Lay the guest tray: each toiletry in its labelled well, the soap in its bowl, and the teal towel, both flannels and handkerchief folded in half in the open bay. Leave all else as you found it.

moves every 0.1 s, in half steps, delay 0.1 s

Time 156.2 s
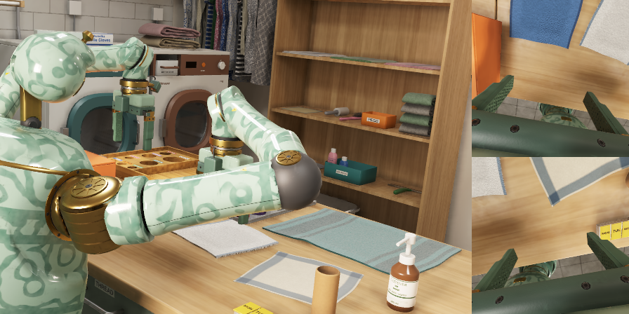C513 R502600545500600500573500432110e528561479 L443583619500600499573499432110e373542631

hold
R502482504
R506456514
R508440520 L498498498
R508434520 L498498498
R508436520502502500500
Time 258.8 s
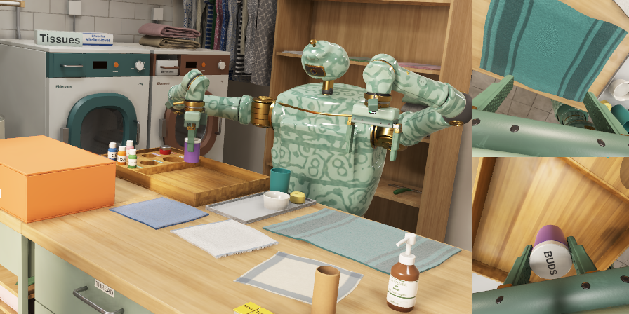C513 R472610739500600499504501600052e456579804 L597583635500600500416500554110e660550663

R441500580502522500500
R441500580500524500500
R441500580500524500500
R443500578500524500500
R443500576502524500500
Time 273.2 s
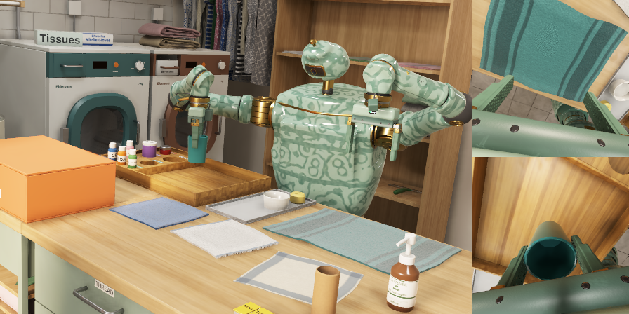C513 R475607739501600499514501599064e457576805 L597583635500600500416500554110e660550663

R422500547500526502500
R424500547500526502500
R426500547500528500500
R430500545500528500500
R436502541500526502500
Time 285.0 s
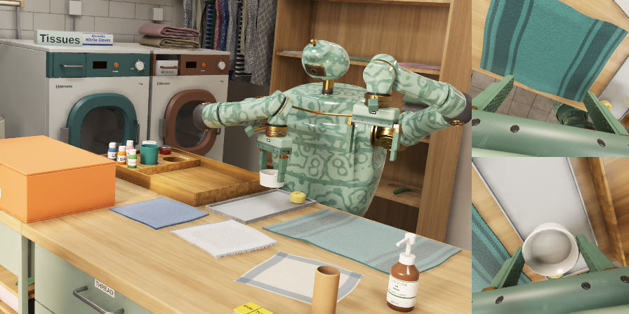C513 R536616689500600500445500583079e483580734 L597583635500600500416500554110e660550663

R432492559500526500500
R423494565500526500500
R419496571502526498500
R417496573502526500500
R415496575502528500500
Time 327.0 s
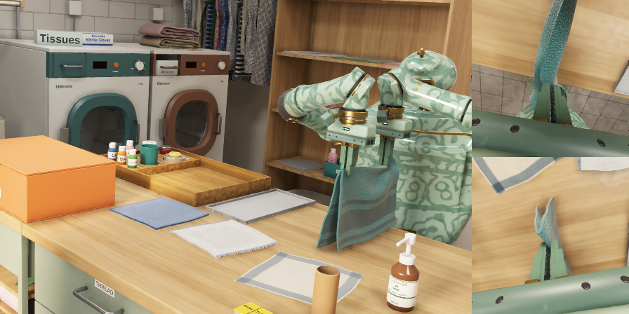C513 R577590612500600500426500567004e547557675 L610590649501600500426500567004e674553622

R468458528e484466536 L472460530
R466460532e484466536 L466464534
R466462532e484468538 L466466532e476458544
R472470528 L472476528500498502500e484458540
R482482518 L482486520e484490520
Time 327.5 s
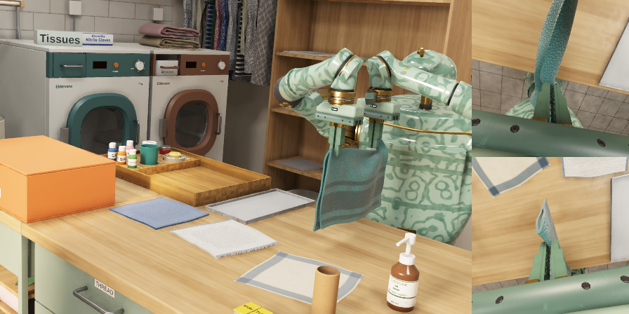C513 R569580619500600500426500567004e544548683 L603580656501600501426500568004e666544631

R490492508 L492494510e484512504
hold
hold
L502498504
hold
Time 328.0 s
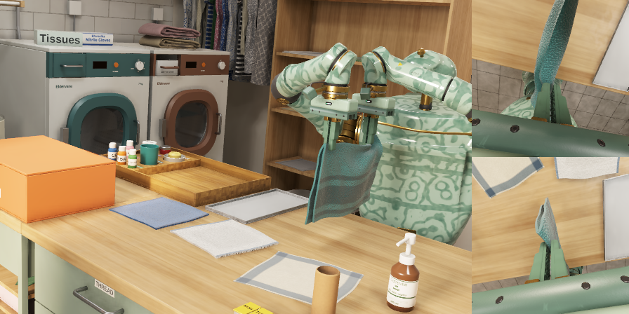C513 R567578622500600500426500567004e543546686 L600578658500600500426499567004e664544634

hold
hold
hold
hold
hold
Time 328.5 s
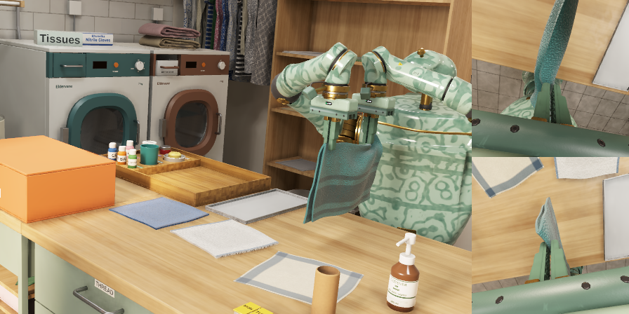C513 R567578622500600500426500567004e542546686 L600578658500600500426499567004e664544634

hold
hold
hold
hold
hold
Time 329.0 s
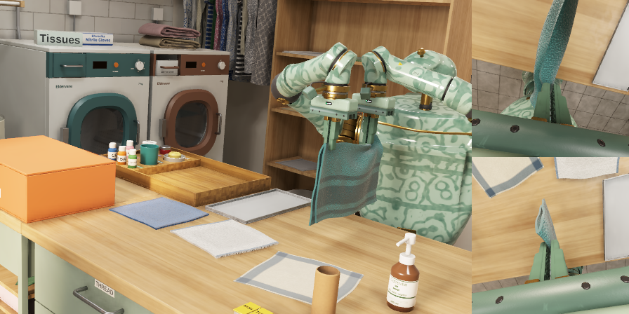C513 R567578622500600500426500567004e542546686 L600578658500600500426499567004e664544634

hold
hold
hold
hold
hold
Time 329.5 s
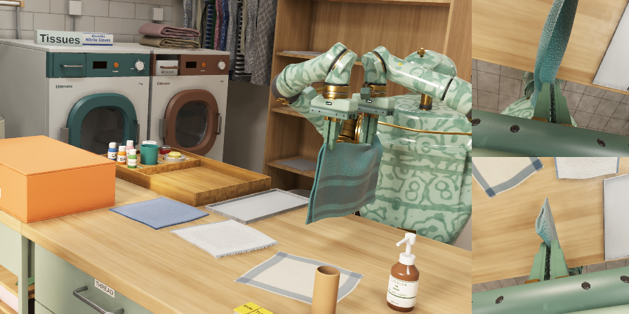C513 R567578622500600500426500567004e542546686 L600578658500600500426499567004e664544634

hold
hold
hold
hold
hold
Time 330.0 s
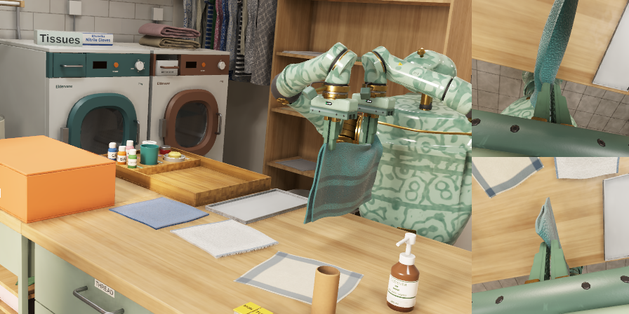C513 R567578622500600500426500567004e542546686 L600578658500600500426499567004e664544634

hold
hold
hold
hold
hold
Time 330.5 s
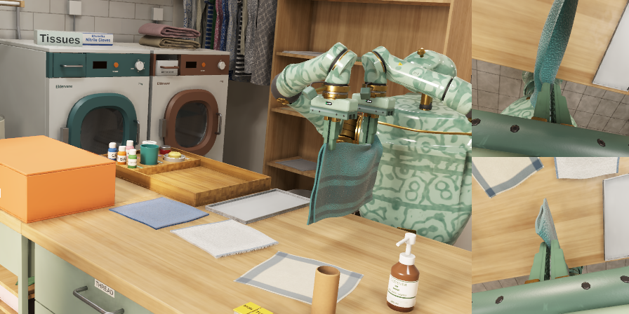C513 R567578622500600500426500567004e542546686 L600578658500600500426499567004e664544634

hold
hold
hold
hold
hold
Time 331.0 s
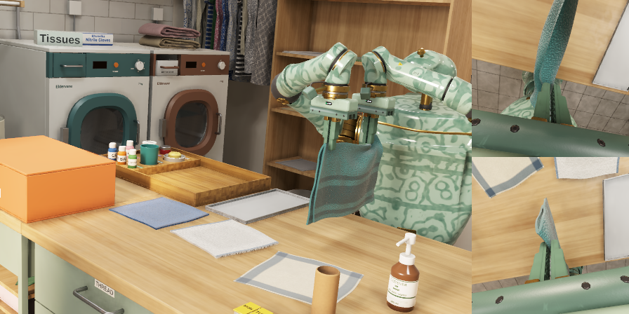C513 R567578622500600500426500567004e542546686 L600578658500600500426499567004e664544634

hold
hold
hold
hold
hold
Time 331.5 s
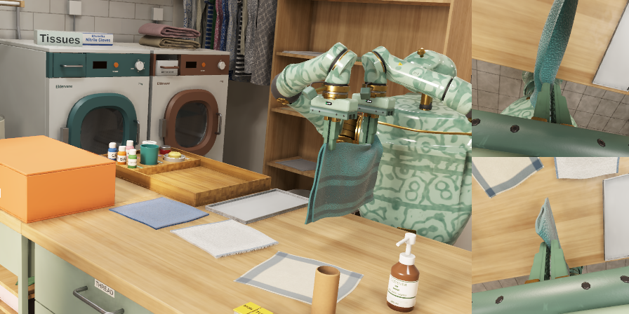C513 R567578622500600500426500567004e542546686 L600578658500600500426499567004e664544634

hold
hold
hold
hold
hold
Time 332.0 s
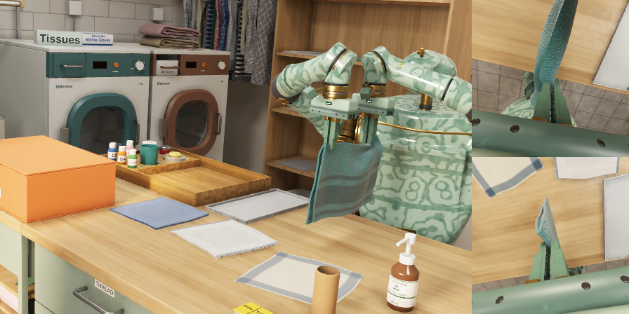C513 R567578622500600500426500567004e542546686 L600578658500600500426499567004e664544634

hold
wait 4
B499498500
B498495500
B497491500
B496487500
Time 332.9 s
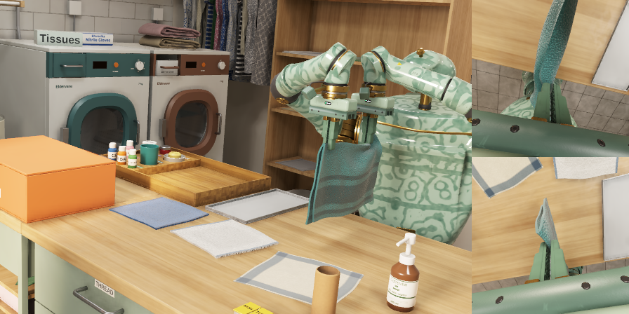C513 R566578623500600500426500567004e542546687 L599578659499600500426499567004e663544635

B494483500
B493480500
B491477500
B490474500
B489471500
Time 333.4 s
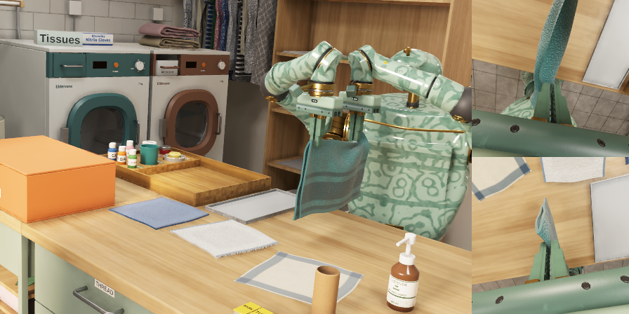C513 R558578630500600500426500567004e534546693 L591578666500600500426499567004e656544641

B489467499
B487465499
B486462500
B485459500
B485457500
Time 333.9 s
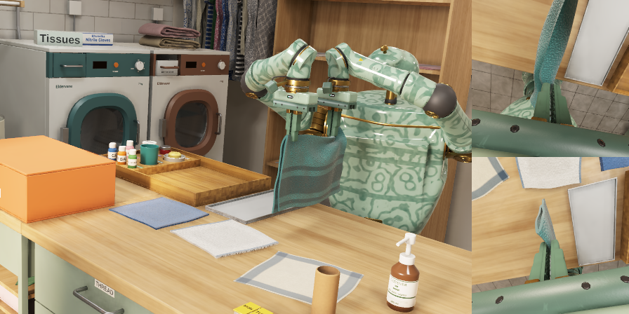C513 R543578643500600500426500567004e521546706 L576578679500600500426499567004e642544653

R498498500 B484455499
B483454499
B482451500
B482450500
B481449500
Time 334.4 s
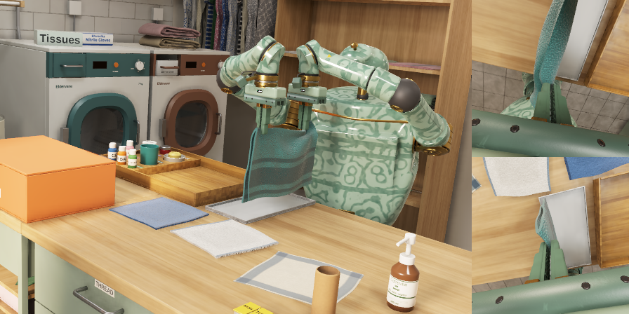C513 R524578660500600500426500567004e502546723 L557578697500600500426499567004e623544670

B481448499
B481448499
B481447500
B481447500
B481447500
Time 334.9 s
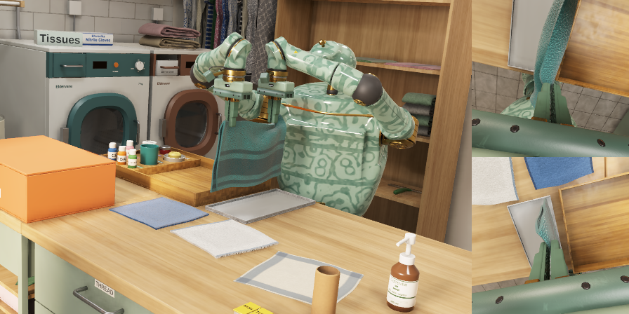C513 R501578680500600500426500567004e480546742 L535578717500600500426499567004e601544690

B481448499
B481448499
B481448500
B482450500
B482451500
